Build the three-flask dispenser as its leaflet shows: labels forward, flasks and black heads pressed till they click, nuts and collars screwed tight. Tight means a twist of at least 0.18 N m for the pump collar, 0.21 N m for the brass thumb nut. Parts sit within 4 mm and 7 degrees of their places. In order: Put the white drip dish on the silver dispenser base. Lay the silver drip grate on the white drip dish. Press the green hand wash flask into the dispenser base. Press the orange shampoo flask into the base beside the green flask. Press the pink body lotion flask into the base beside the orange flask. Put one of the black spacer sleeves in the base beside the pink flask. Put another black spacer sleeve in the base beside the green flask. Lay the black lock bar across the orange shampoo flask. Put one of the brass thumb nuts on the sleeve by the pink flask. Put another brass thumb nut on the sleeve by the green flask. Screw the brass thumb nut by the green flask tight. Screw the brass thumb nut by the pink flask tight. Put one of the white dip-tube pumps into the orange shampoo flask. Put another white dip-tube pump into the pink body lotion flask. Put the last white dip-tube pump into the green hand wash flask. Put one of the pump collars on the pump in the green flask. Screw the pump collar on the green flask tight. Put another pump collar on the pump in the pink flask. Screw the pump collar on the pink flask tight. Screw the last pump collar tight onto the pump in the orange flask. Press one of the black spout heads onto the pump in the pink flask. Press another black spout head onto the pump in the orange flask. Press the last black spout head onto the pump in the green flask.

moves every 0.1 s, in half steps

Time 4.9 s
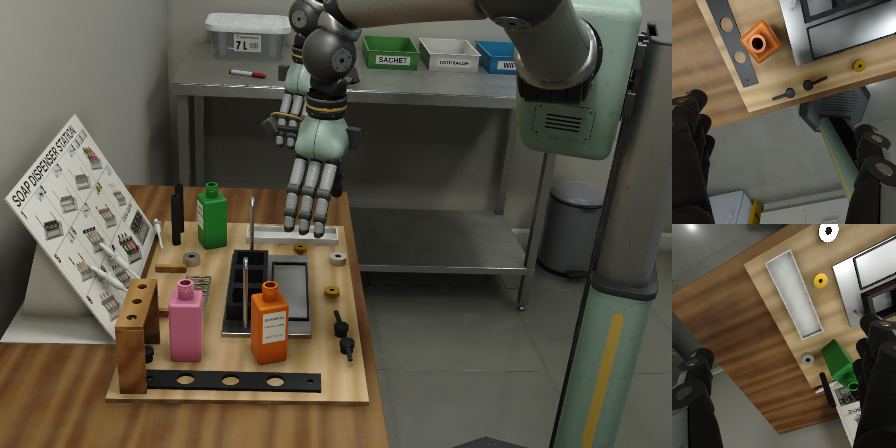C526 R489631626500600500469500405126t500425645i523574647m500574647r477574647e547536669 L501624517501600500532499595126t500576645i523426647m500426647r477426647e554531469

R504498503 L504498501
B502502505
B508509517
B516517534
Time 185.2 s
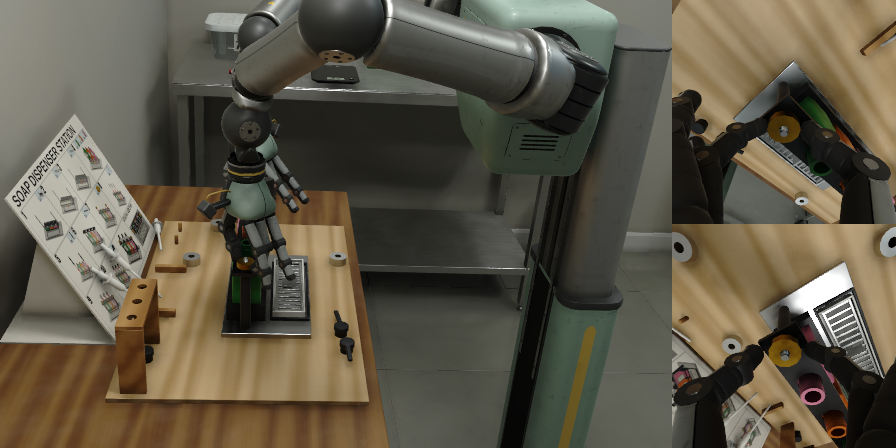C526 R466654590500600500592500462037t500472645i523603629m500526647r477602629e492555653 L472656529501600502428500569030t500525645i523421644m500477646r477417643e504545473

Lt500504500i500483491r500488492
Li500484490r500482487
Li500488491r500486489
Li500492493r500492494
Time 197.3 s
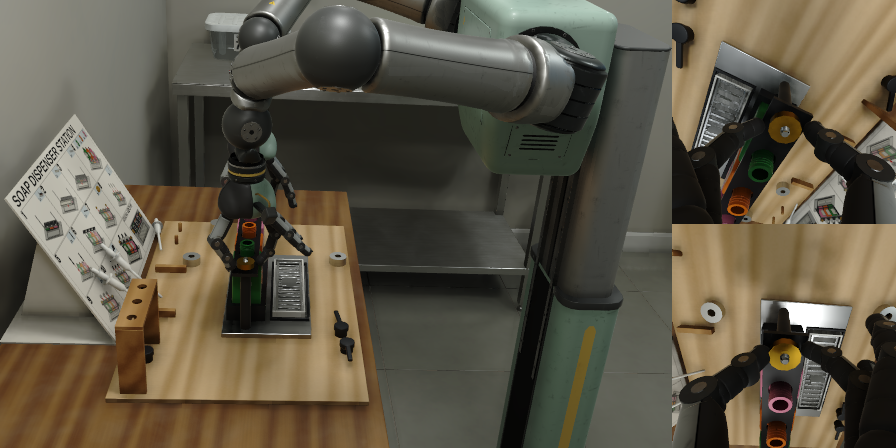C526 R466655590500600500598500522027t500479643i523578645m500524647r477577645e492552651 L472656529501600502410502456035t500527644i523400631m500475646r477398629e504553469

R504498499t500499500m500501500
Rt500499500m500502500
Rt500497500m500503500
hold
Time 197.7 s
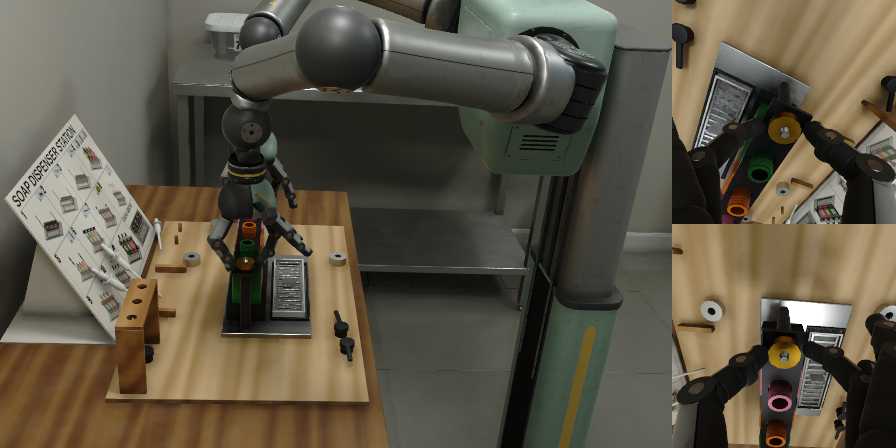C526 R466655590500600500598500522031t500477644i523578645m500525647r477577645e492552652 L472656529501600502410502456035t500527644i523400631m500475646r477398629e504553469

hold
Ri500508496r500508496
R502498500t500498501i500514492r500514492
Rt500498501i500519488m500500499r500514492
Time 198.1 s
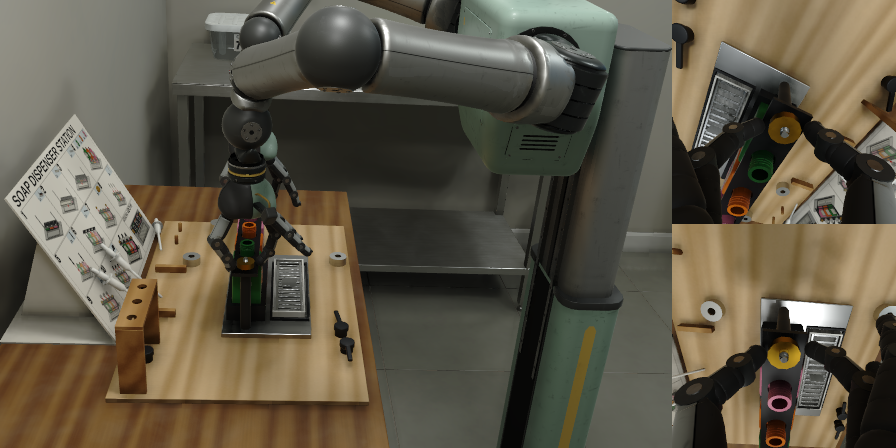C526 R466655590500600500598500522034t500475644i523587640m500527647r477587640e492552652 L472656529501600502410502456035t500527644i523400631m500475646r477398629e504553469

Rt500498501i500513491r500513492
Rt500498501i500511492r500509494
Ri500507495r500508494
R502496500i500505496r500507495 L502496500
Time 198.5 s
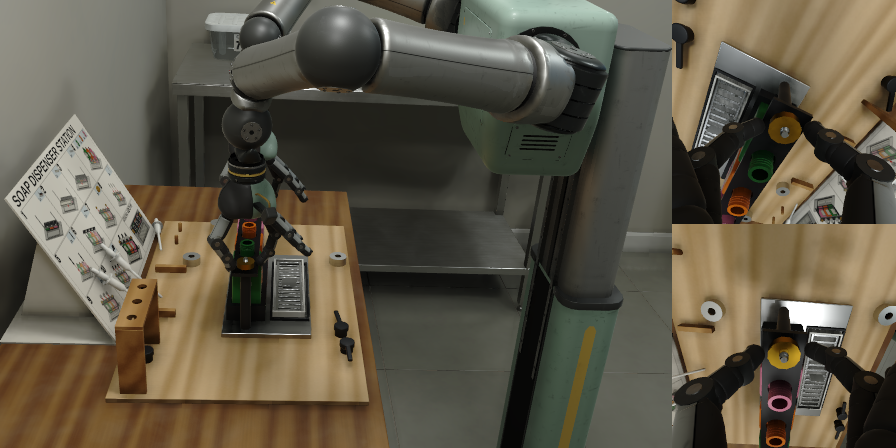C526 R466654590500600500598500522036t500473645i523602630m500527646r477599632e492552652 L472656529501600502410502456035t500527644i523400631m500475646r477398629e504553469

R502486500 L504486501
R502470502m500499500 L502474500
R503448507500502500500e511468508 L498462502500504500500e503474507
R502428516e518456515 L490458503500514502500t500499500i500498498m500502500
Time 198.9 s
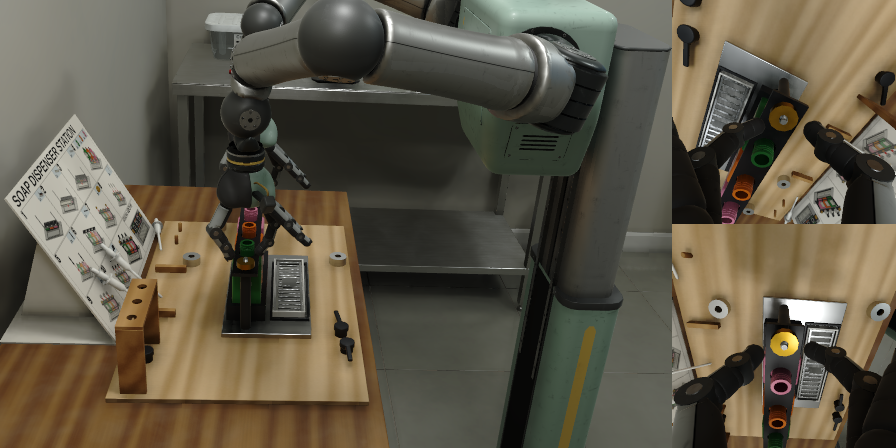C526 R466646591499600500598501521036t500473645i523601630m500526646r477602629e494548653 L471650529501600502409502459035t500527644i523400631m500475646r477398629e505549469

R503414539500504500500 L471470504499530506500t500496500m500504500
R501412567500506500500e544442549 L451486507499550510500
R499428593500508500500e554446562 L428496510496570514500t500496500m500504500
R498450611500512500500e554472572 L415498514494582515500t500496500m500503500
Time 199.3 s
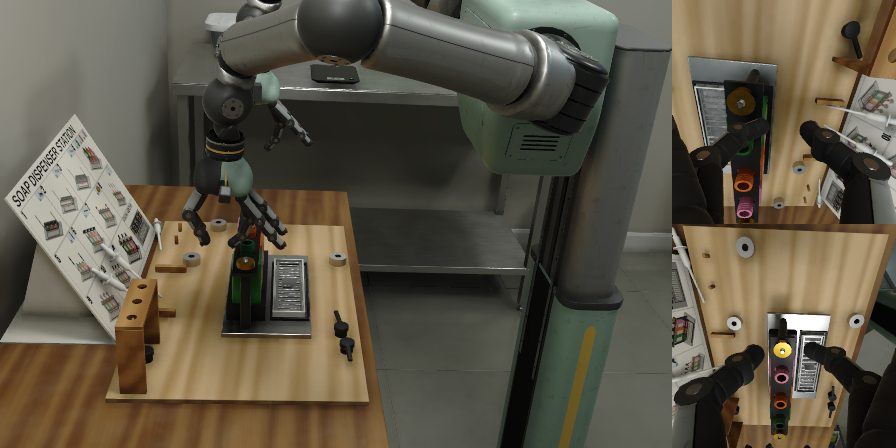C526 R466630607499600500599501516035t500473645i523601630m500526646r477602629e503536664 L458647531493600502400493500027t500523644i523400632m500479646r477398629e504545474

R499472619500512498500e553496578 L407498513490590517500t500496499i500498498m500507498r500501501
R499488619500512498500e550510572 L405498513487592518500t500501500i500497497m500499500r500499500
R499496621502512500500e549516566 L406498511485592520500t500501500m500500501
R499498619502512500500e548518559 L406496511483592520500t500490497i500498499m500515495r500502502e483508546
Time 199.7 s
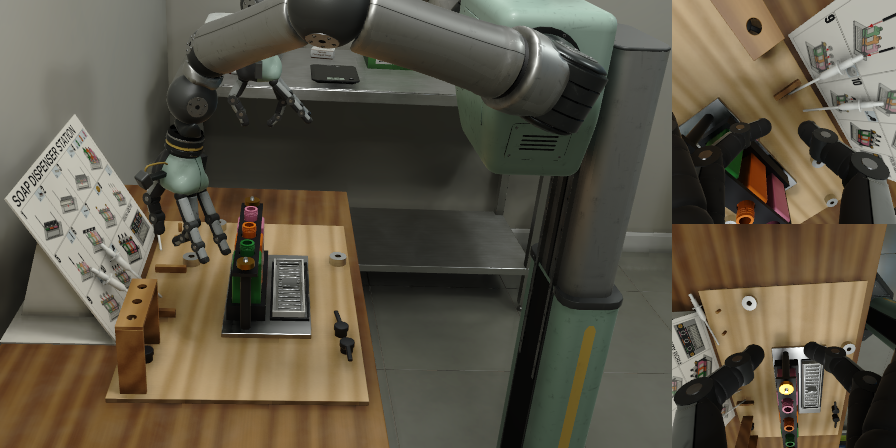C526 R465627633499600500600501507035t500473645i523601630m500526646r477602629e516537681 L437648534481598501424484564023t500522644i523401632m500481646r477398629e501543485

R499498617500512500500e547520553 L408496511481592520500t500479492i500501501m500531485r500505504e480524544
R499498617502512500500e544520547 L412502510479586519500t500501501i500497497m500497501r500499499e482530542
R497498619502512500500e543520540 L422508507479576517500t500507503m500485506e482536540
R498498613502512500500e536518531 L441516506482558514500e485538534
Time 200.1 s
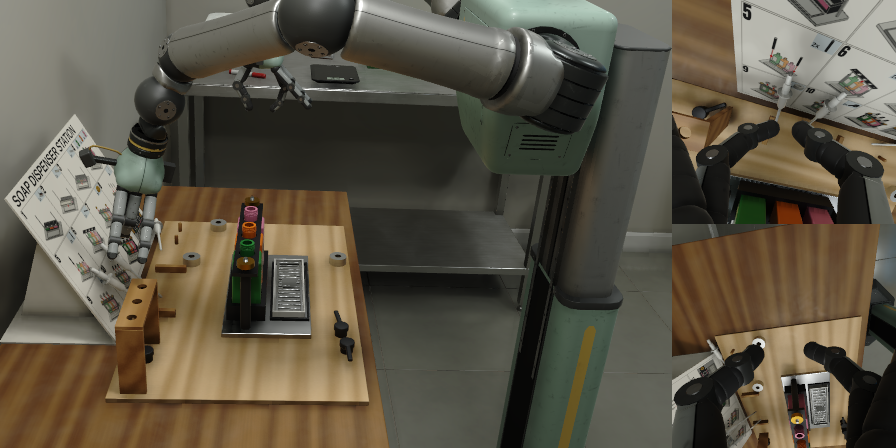C526 R464627660500600499600500498035t500473645i523601630m500526646r477602629e527542693 L418649537470595503476490596015t500518644i523400632m500485645r477398630e497548494

R500498599502510500500e527516524 L465534503487536508500i500496496e488540527
R501496581502508500500e518512517 L484544502493520505500i500496496e490546517
R502496555502506500500e509506507 L496540497i500497498e491542505
R502498531502504500500 L501528496500502502500e496532499
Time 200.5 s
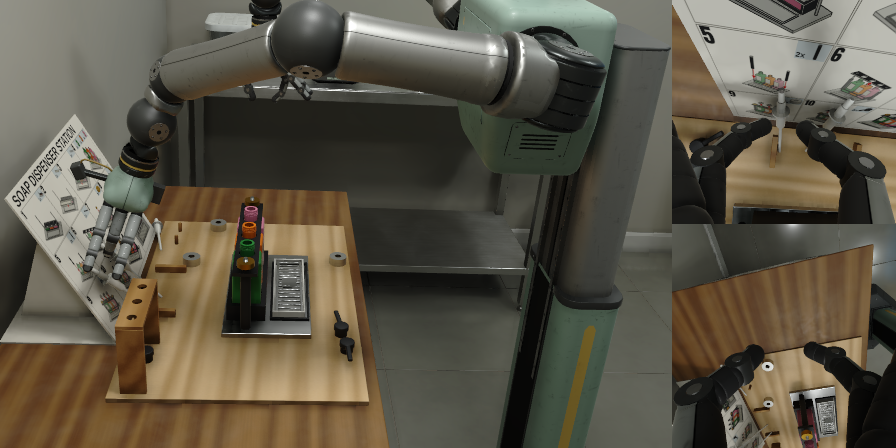C526 R464627676500600499600500492035t500473645i523601630m500526646r477602629e533545698 L414657537467594503489494599021t500520645i523399631m500481647r477397629e495556497

R503498510 L503512496i500497497
Li500498498
R502496498 Li500499499
hold
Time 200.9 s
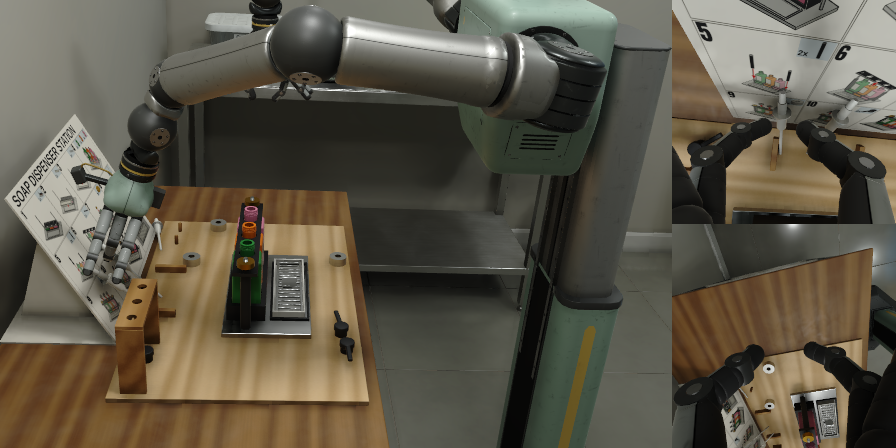C526 R464627677499600500600500492035t500473645i523601630m500526646r477602629e533545698 L414658537467594503489494599022t500520645i523397629m500481647r477397629e495558496

L502500498
L500508498
L498520498
L494532497500498500500
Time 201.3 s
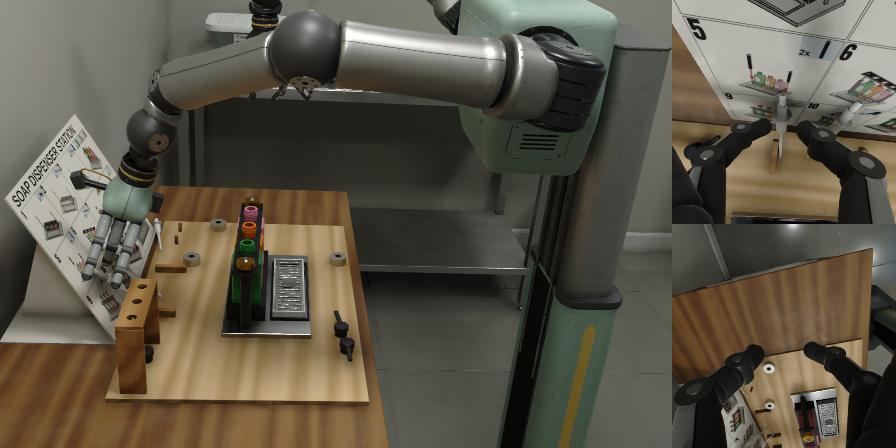C526 R463627677499600500600501492035t500473645i523601630m500526646r477602629e533545698 L413662537467594502489494599022t500520645i523397629m500481647r477397629e494560497

L490538497
L490536499
L492530499t500498500m500502500
L494520499t500496500m500505500
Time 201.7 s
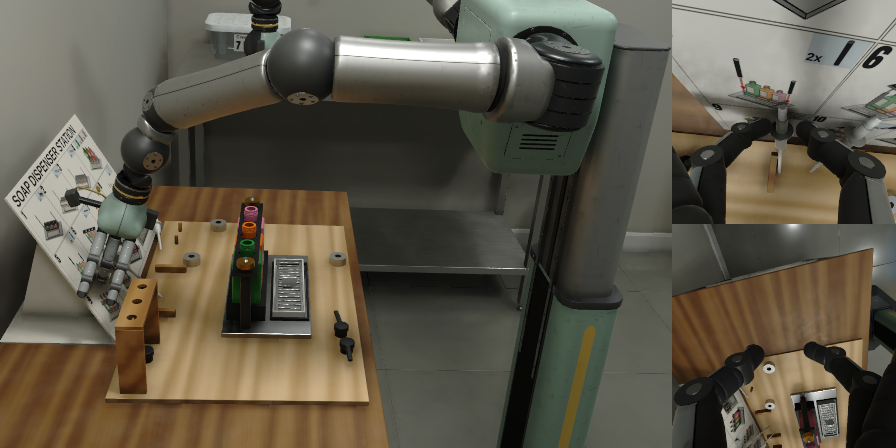C526 R463627677499600500600500492035t500473645i523601630m500526646r477602629e533545698 L410669537467594502488494599020t500520645i523397629m500482647r477397629e494566501

L499512496
Lt500496500m500505500
Lt500496500m500505500
Lt500496500
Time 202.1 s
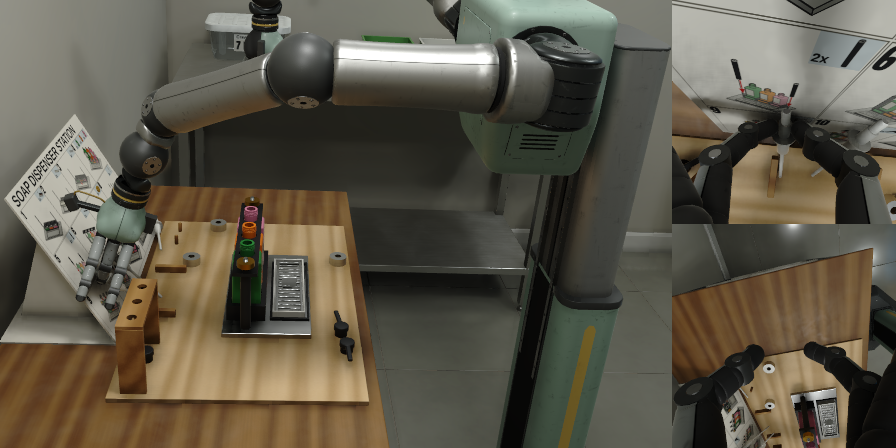C526 R463627677499600500600501492035t500473645i523601630m500526646r477602629e533545698 L410671537467594502488494599010t500515645i523397629m500488647r477397629e493568502

Lt500496500m500503500
Lt500498499i500501501m500505498r500501500
Lt500494497i500505504m500513494r500504503
Lt500490495i500506505m500519490r500506505
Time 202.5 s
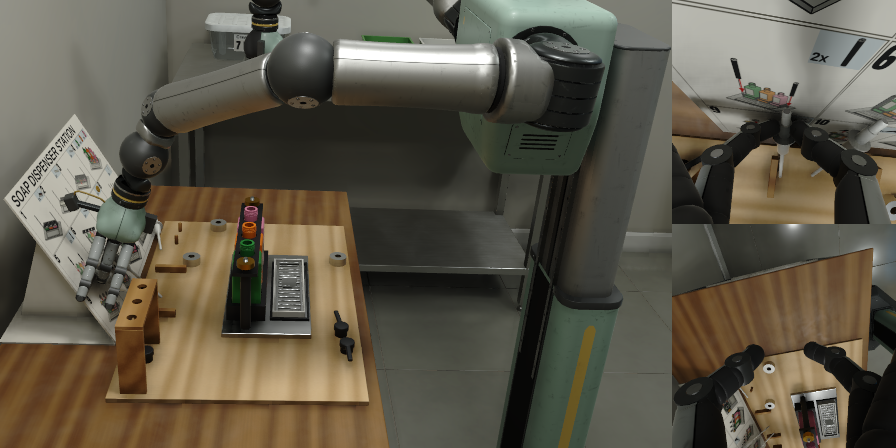C526 R463627677499600500600501492035t500473645i523601630m500526646r477602629e533545698 L410671537467594502488494599007t500514644i523400631m500490646r477400631e493568502

Lt500489495i500506505m500518491r500506505
Lt500488495i500506505r500506505
L505498497i500506505m500517492r500506505
Li500507505r500507504
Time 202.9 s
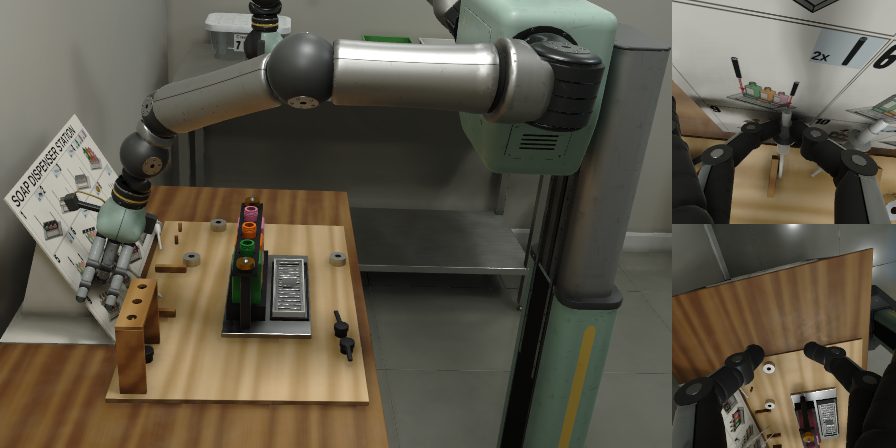C526 R463627677499600500600501492035t500473645i523601630m500526646r477602629e533545698 L410671537467594502488494599006t500513644i523407637m500490646r477407637e493568502

Li500507504r500507504
Lr500507504
Li500505503r500507504
L503492496i500507504r500507504
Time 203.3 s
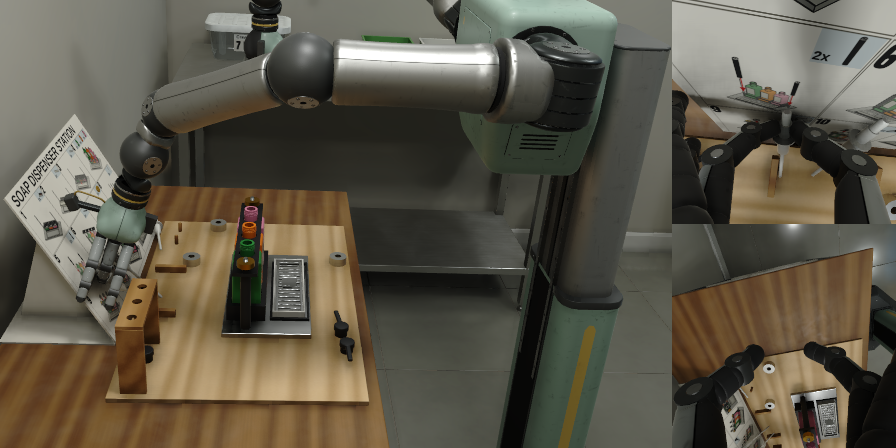C526 R463627677499600500600501492035t500473645i523601630m500526646r477602629e533545698 L410671537467594502488494599006t500513644i523414641m500490646r477416642e493568502

L503482496r500507504
L503462496
L502442498
L504426499
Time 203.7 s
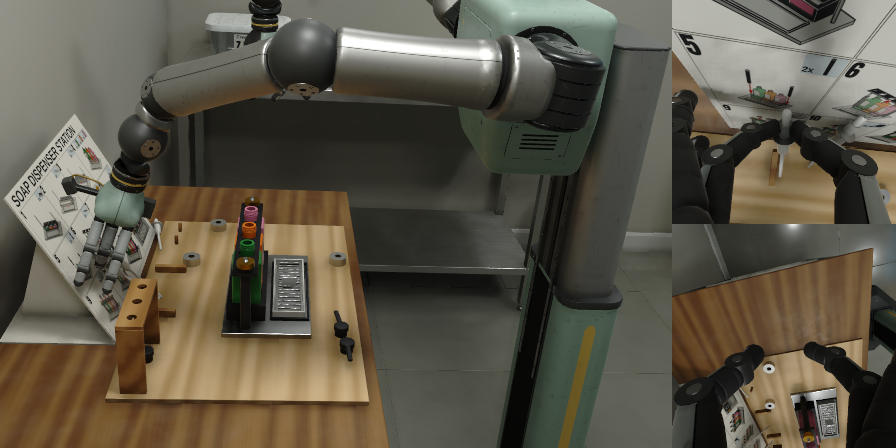C526 R463627677500600500600500492035t500473645i523601630m500526646r477602629e533545698 L410661537467594502488494599006t500513644i523419644m500490646r477421645e494563500

L504416499
L506412499504494499500
L510408499507486495500
L520410503514474488500
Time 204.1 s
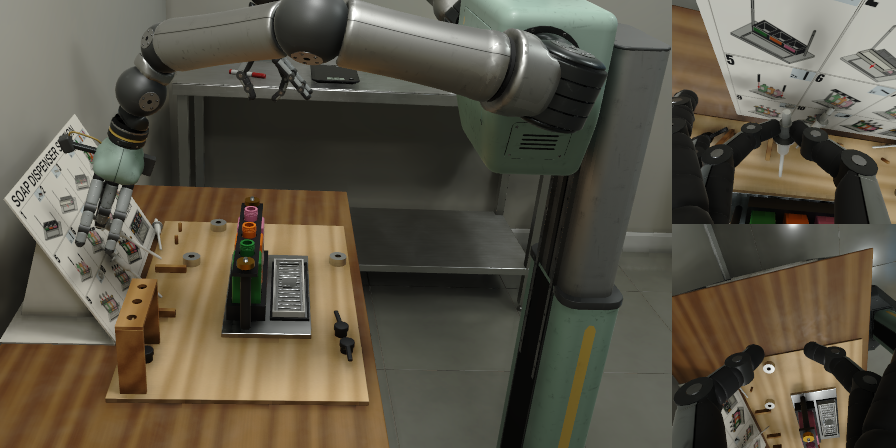C526 R463627677499600500600500492035t500473645i523601630m500526646r477602629e533545698 L411642537469595503481491598006t500513644i523419644m500490646r477422645e496552498

L527410506523460481500
L535414509528446476500
L541420512529436470500
L543434512529428464500e501488538
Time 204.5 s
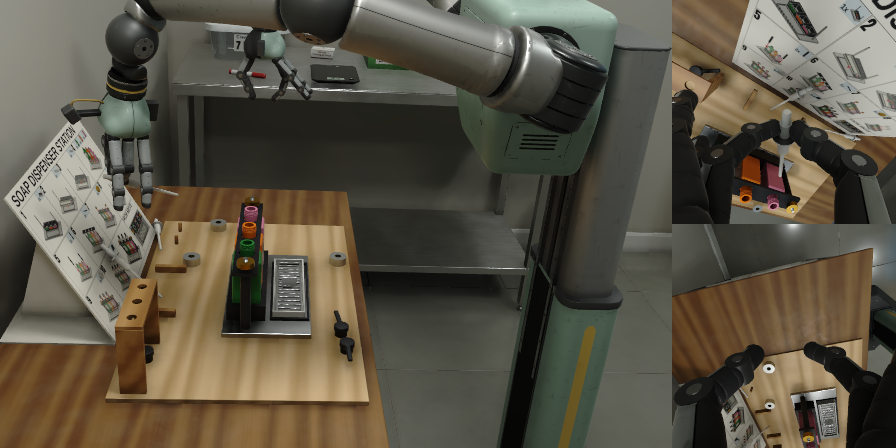C526 R463627677499600500600501492035t500473645i523601630m500526646r477602629e533545698 L418624540485598513440481578006t500513644i523419644m500490646r477422645e497545498

L544454514526428461500e502486543
L542474514522428461500e500490542
L542488514518430458500e499500538
L543498512514430456500e497508538
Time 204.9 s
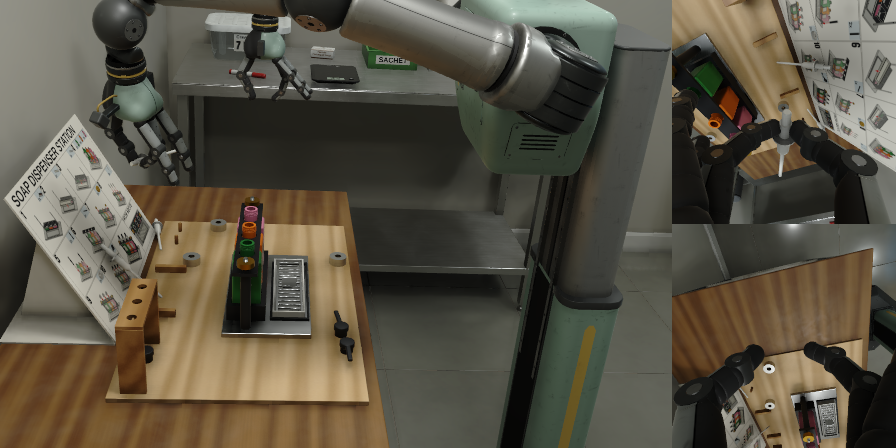C526 R463627677499600500600501492035t500473645i523601630m500526646r477602629e533545698 L427620543506597525406498533006t500513644i523419644m500490646r477422645e498542504

L543500512510430455500e495510532
L543500512505432452500e496510530
L545500510503432450500e496514526
L547500513499434449500e495518521
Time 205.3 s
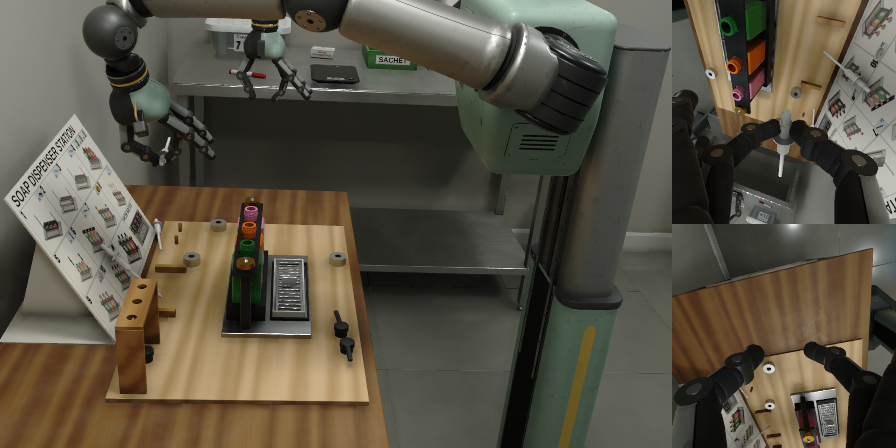C526 R463627677499600500600500492035t500473645i523601630m500526646r477602629e533545698 L436619546526590535407533484006t500513644i523419644m500490646r477422645e497544509

L547502513495436447500e494518515
L545502512494440445500e494520513
L545502512490440442500e495520507
L545502512486442441500e496518499
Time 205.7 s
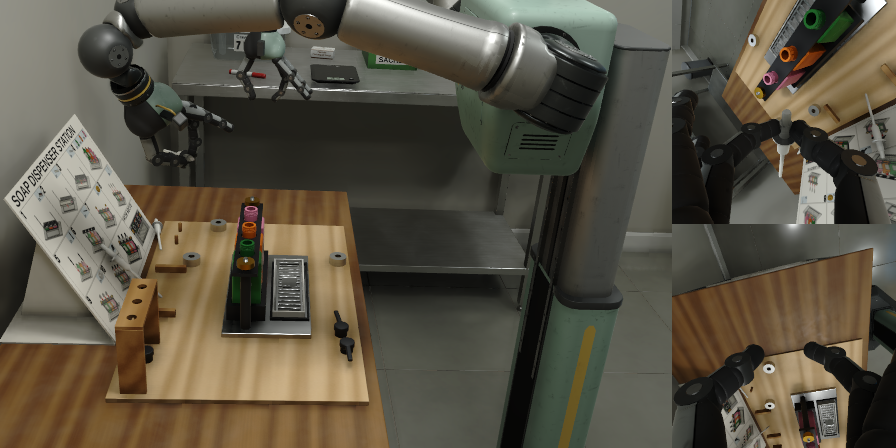C526 R463627677499600500600500492035t500473645i523601630m500526646r477602629e533545698 L445619550544578544444562445006t500513644i523419644m500490646r477422645e497546510

L545502512482444441500e493518491
L545502512479446438500e495518489
L543500512479450436500e496522485
L545502512475452434500e492528487
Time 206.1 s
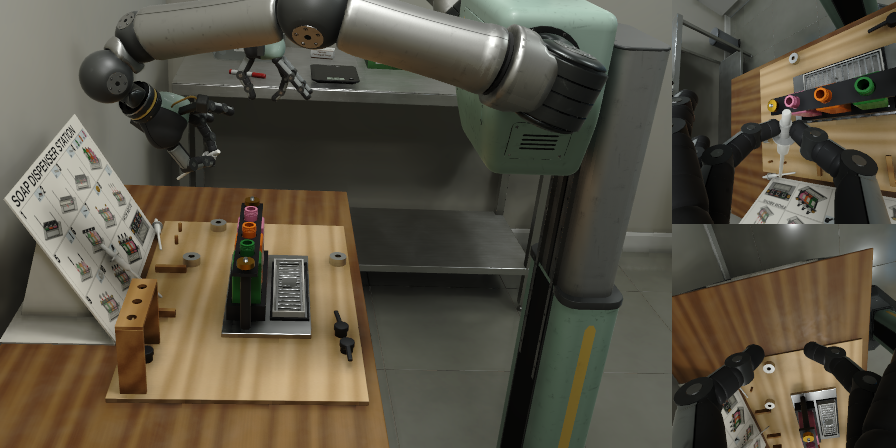C526 R463627677499600500600501492035t500473645i523601630m500526646r477602629e533545698 L454619553559562552501564423006t500513644i523419644m500490646r477422645e496549506

L545502512473456434500e492530487
L544502514469460433500e494530487
L544502514467464433500e492532485
L541502512469470437500e494532485
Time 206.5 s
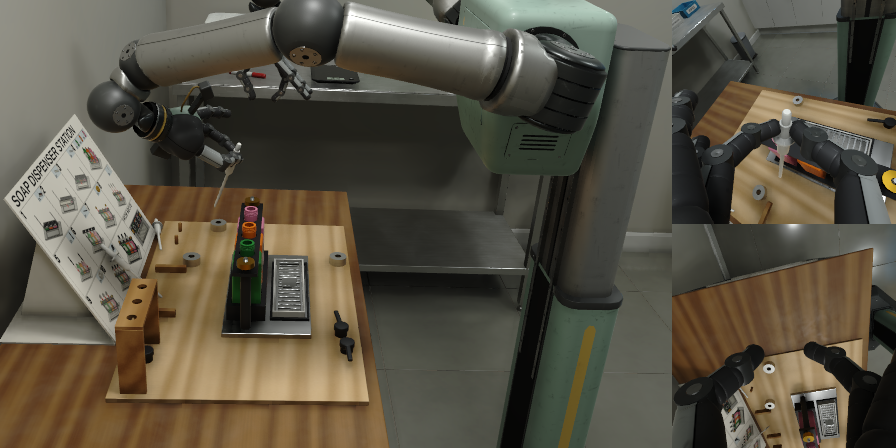C526 R463627677499600500600500492035t500473645i523601630m500526646r477602629e533545698 L463619557570543557548531418006t500513644i523419644m500490646r477422645e495554502

L537502509470476443500e494530483
L529500506476482456500e498524488
L520500503486488472500i500501500m500516493e497520492
L510498501494494487500e496514497
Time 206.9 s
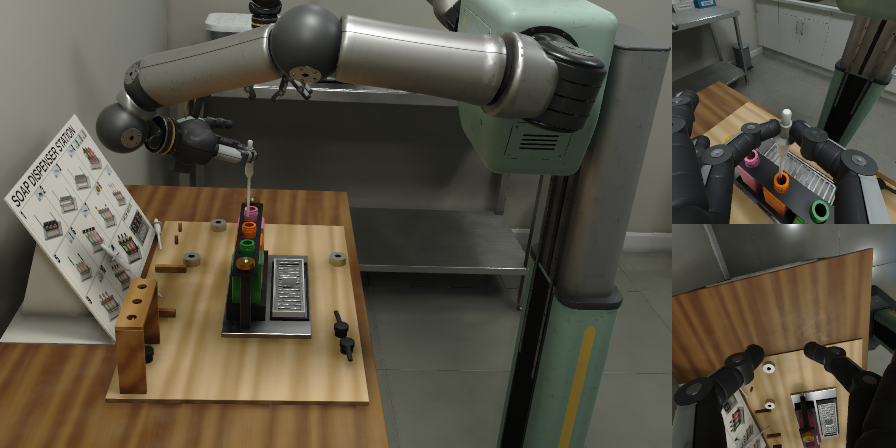C526 R463627677499600500600501492035t500473645i523601630m500526646r477602629e533545698 L468619558575531559561503421006t500513644i523420644m500490646r477422645e495558498

Li500502500e500508502
L504498499500500500500
hold
hold
L505502497
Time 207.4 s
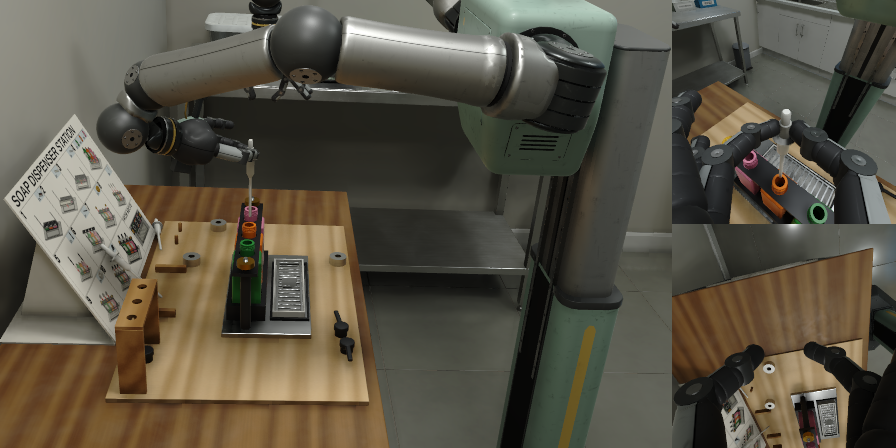C526 R463627677499600500600501492035t500473645i523601630m500526646r477602629e533545698 L468619558575531559562502421006t500513644i523422645m500490646r477422645e495558498

L503508496e496512501
L502518498e500518498
L504528499498500502500e499520496
L504538499e497528495
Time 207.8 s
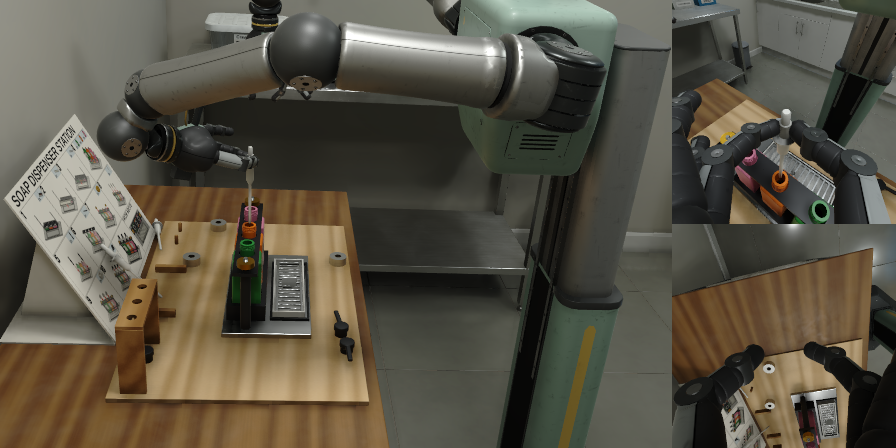C526 R463627677499600500600501492035t500473645i523601630m500526646r477602629e533545698 L468623558575532559561502421006t500513644i523422644m500490646r477422645e494561496

L502544498
L503550496500498500500
L504550499
L504550499
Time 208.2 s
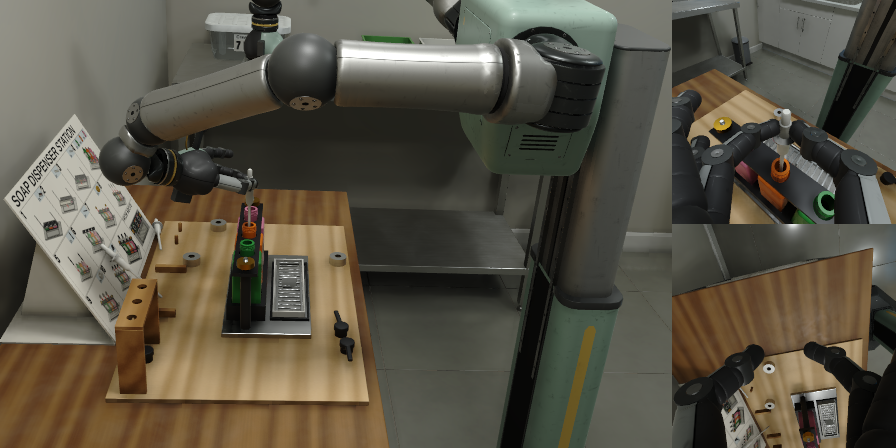C526 R463627677499600500600501492035t500473645i523601630m500526646r477602629e533545698 L468634558574532559562501421006t500513644i523422644m500490646r477422645e494568497

L504550499
L504550499
L504546499
L504542499
